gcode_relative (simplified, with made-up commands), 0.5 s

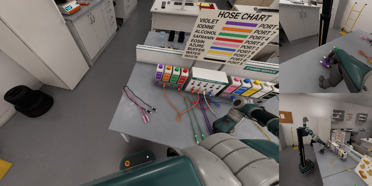R 103 -543 846, -45 -4 -89, -5 100 -1, 40, tips 15 9 117, 15 85 117, 6 43 74, -10 40 66, -21 39 60. Base. Head -15 56. Camera 118 -26 1513, 54 -14 -83, -26 -97 0

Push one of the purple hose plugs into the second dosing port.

G91 G1 X-2.2 Y12.0 Z-17.3 A0.0 B-0.2 C-0.4 S40.2
